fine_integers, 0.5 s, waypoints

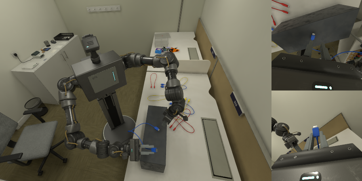R 715 18 398, 58 81 10, 75 -48 -46, 20. L 604 210 332, -14 -27 -95, 36 -91 20, 26. Base. Camera 924 -139 1127, -63 31 -71, 52 85 -9
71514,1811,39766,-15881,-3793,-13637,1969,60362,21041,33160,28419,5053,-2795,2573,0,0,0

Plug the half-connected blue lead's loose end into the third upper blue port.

71530,1821,39774,-15882,-3797,-13638,0,58869,20516,27546,30221,6238,-3062,2573,2,0,2
